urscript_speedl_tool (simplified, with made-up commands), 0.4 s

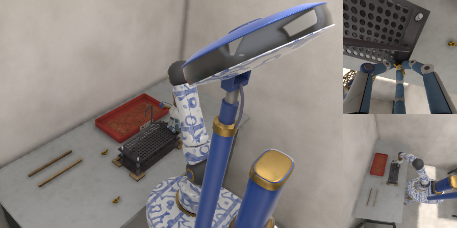R 100 1028 1200, 0 100 0, 79 0 61, 14, tips 0 -19 145, 12 7 144, -11 6 145. Base. Camera 1130, 4 61 79, 100 -7 0

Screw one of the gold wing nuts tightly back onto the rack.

speedl(in_tool([-0.001, 0.001, -0.002, 0.01, -0.01, 1.71]), a=5)
rq_move(255)
set_thumb([0.000, 0.004, -0.001])
set_index([-0.004, -0.003, 0.000])
set_middle([0.005, -0.002, -0.001])
set_base([0.000, 0.000, 0.000])
